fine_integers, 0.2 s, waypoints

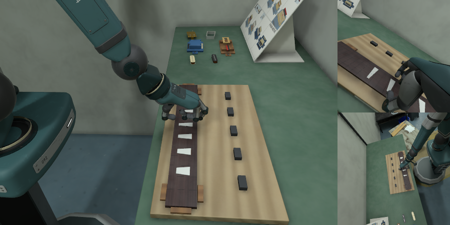R 449 158 35, -3 22 -97, 100 2 -2, 26, tips 16 18 107, 16 75 108, 6 43 74. Base. Camera 484 -407 470, -11 81 -58, 99 10 -5
44892,15799,3537,-20680,-21124,-2121,2646,1588,1791,10680,1620,7534,10768,629,4340,7365,0,0,0

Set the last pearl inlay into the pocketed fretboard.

45024,15814,4218,-20669,-21124,-2130,2702,1580,1773,10685,1611,7605,10787,630,4341,7421,9,0,-3
